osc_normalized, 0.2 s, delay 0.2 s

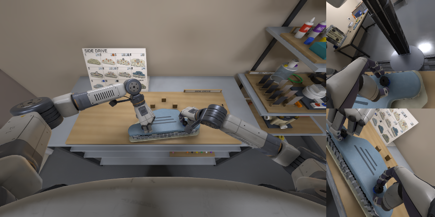R 431 -122 106, -1 -2 -100, 85 53 -1, 35, tips 15 22 124, 24 71 125, 7 72 126, -10 41 59, -22 41 52. L 410 94 107, 0 1 -100, 85 53 1, 35, tips 17 -22 125, 24 -72 126, 6 -71 126, -10 -41 59, -22 -40 53. Base. Head 0 54. Camera 122 -1 674, 58 0 -81, 0 -100 0

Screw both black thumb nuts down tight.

[0.007, -0.007, 0.005, 0.001, 0.007, 0.566, 0.30, 0.000, 0.000, 0.000, -0.001, -0.006, 0.003, 0.000, 0.000, 0.000, 0.000, -0.003, 0.009, -0.002, -0.003, 0.014, -0.002, 0.001, 0.000, -0.005, 0.000, 0.581, 0.28, 0.000, 0.000, 0.000, 0.000, 0.000, 0.000, 0.000, 0.000, 0.000, 0.001, 0.000, 0.010, 0.001, -0.003, 0.007, 0.000, 0.000, 0.000, 0.000, 0.000]
